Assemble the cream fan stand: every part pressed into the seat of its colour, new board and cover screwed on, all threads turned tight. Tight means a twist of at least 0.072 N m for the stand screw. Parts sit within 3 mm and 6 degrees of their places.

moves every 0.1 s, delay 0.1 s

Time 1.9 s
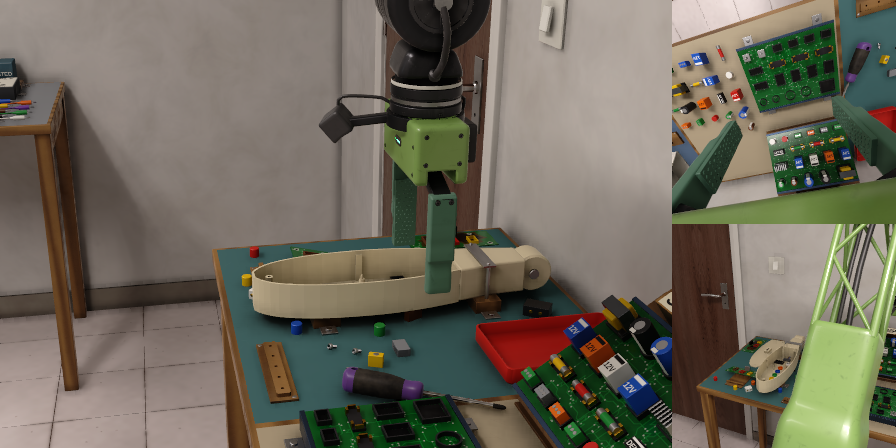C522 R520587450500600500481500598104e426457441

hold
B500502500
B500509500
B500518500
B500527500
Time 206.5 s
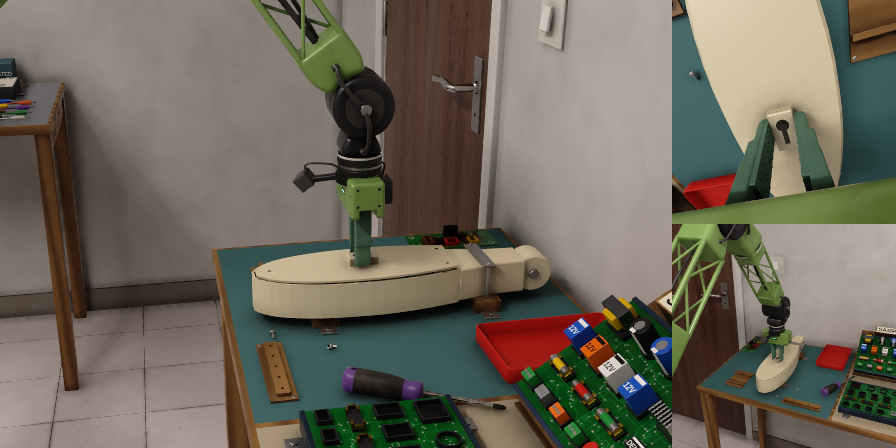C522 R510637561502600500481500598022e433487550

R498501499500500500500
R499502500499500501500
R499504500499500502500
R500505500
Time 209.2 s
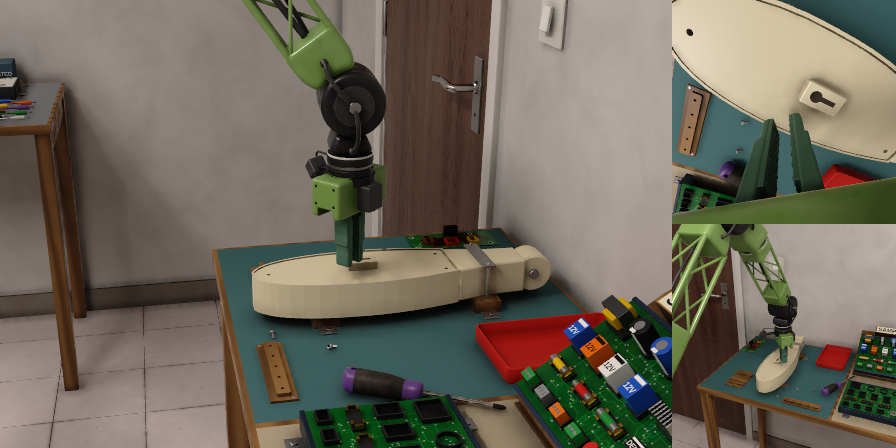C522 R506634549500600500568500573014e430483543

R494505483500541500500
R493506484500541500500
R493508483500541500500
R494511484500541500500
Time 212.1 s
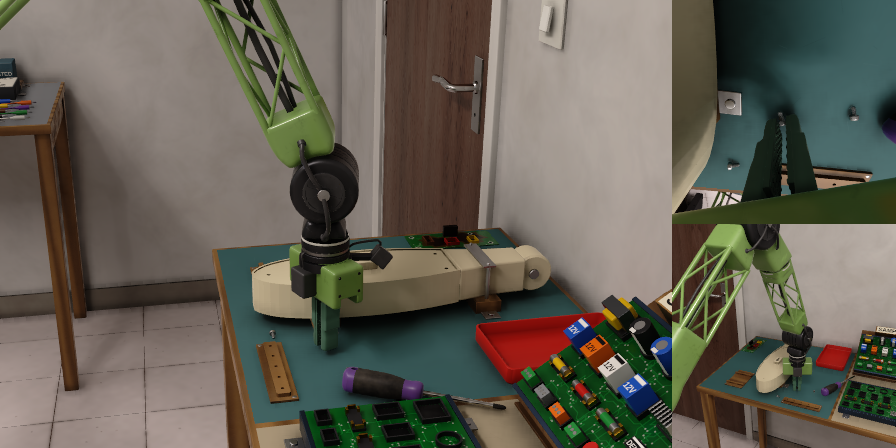C522 R497654529500600500557500418007e439492530

R483470513500470500500
R479469514500465500500
R478469515500465500500
R481478514500468501500
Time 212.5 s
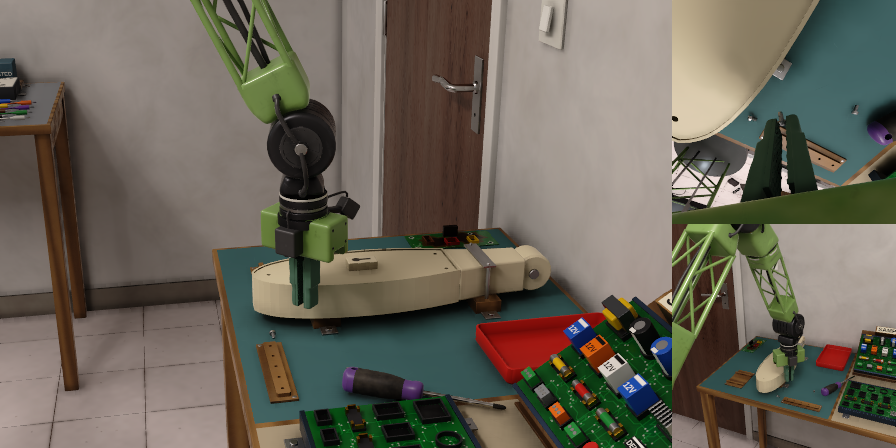C522 R489641535501600500587500450007e429481534

R484488511500474501500
R490503507500482500500
R494514504500490500500
R498523502
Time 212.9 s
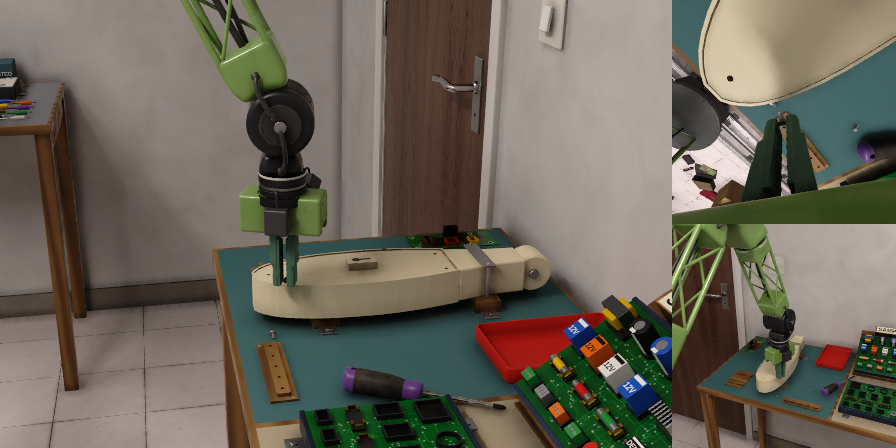C522 R483638539501600500599500483007e422476537

R499524501
R500515500500500500500
hold
hold
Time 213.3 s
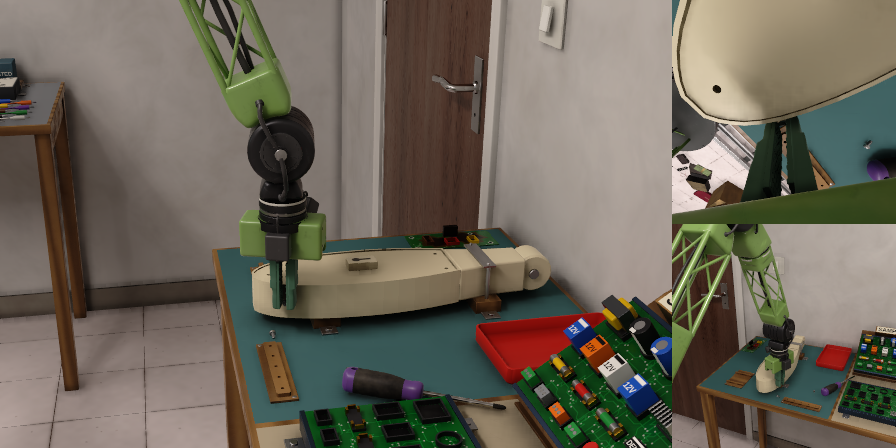C522 R483646539500600500599500485007e428481538

hold
hold
R500496501
R501493503
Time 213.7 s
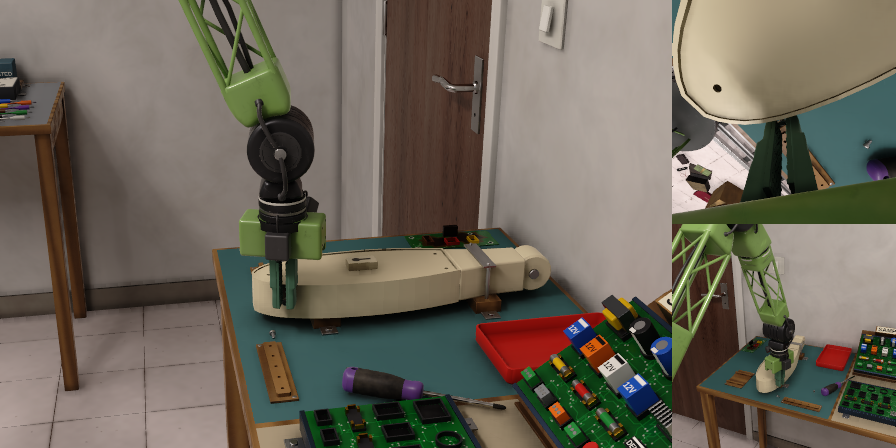C522 R483645539500600500599500485007e428481537

R500492504
R500493503
R501493502
R501493503
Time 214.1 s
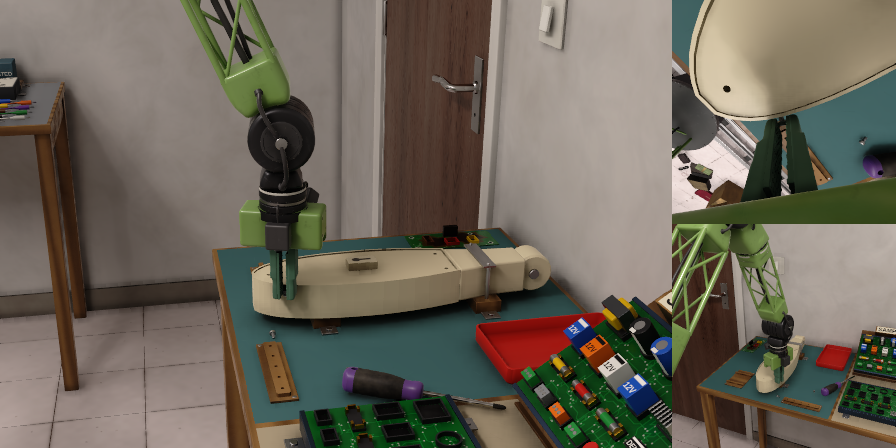C522 R483642540500600500599500485007e426479538

R501494503
R500494504
R501495504
R501496504
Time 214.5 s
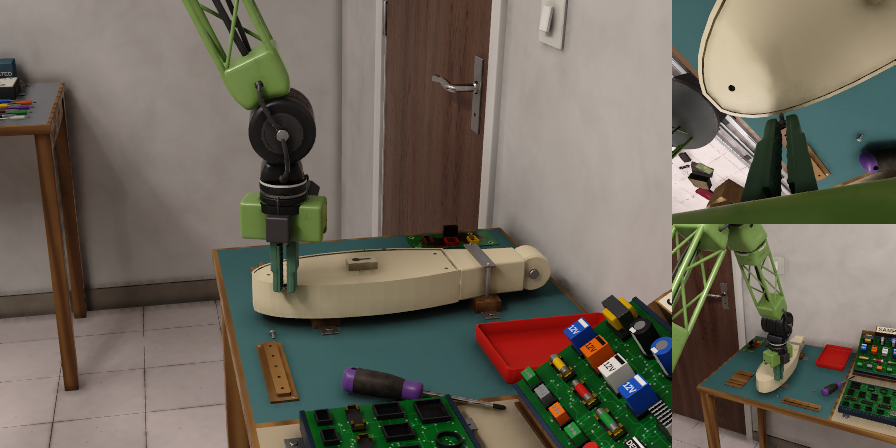C522 R483640541500600499599500485008e424477539

R501498505
R501498506
R501499506
R501499504
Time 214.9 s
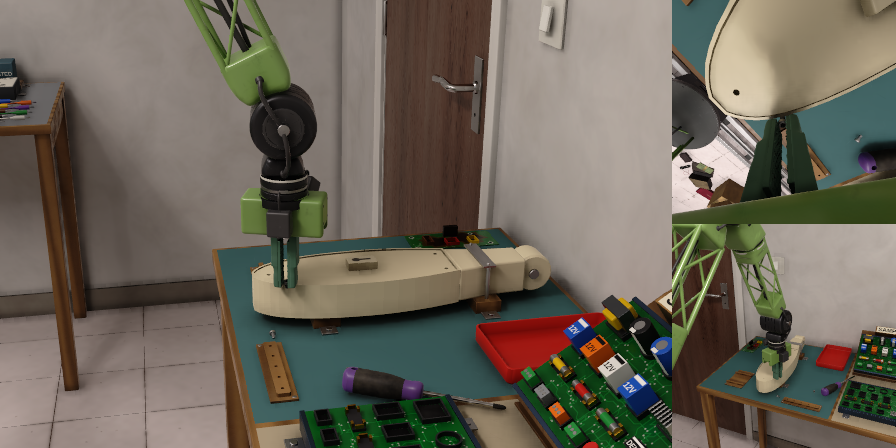C522 R484639542500600499599500485008e423477539

R501495502
R500490502501499500500
R496491507501494500500
R492496512500488500500
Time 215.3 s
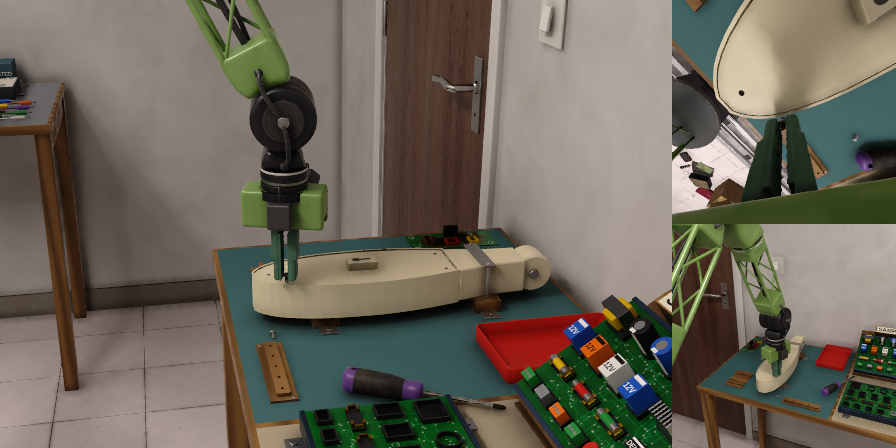C522 R483636543500600500599500487007e422476540

R488500519500481500500
R485501522500478500500
R488504517500483500500
R494506509500491500500
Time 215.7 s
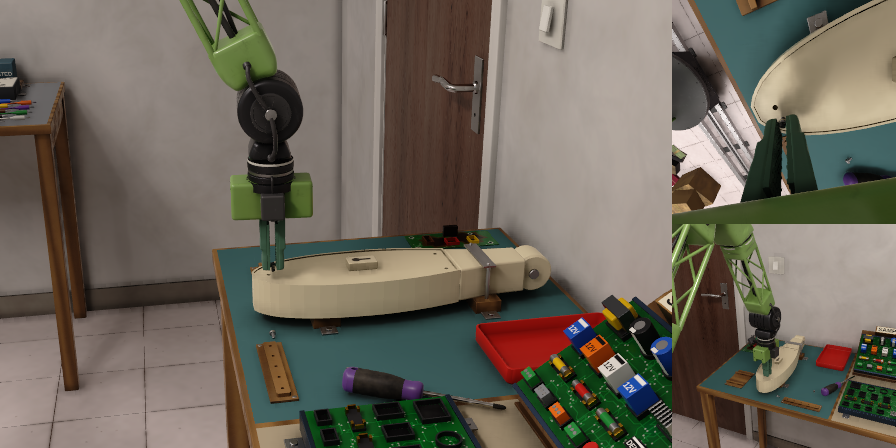C522 R478636552500600500599500514007e419474545

R498505503
hold
hold
hold
R500502500
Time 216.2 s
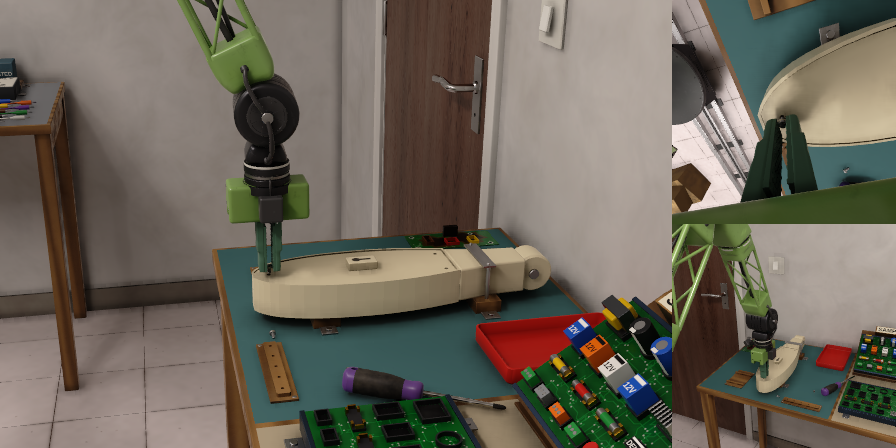C522 R477638553500600500598500519007e419474546

R500504500
R500505500
R500505500
hold
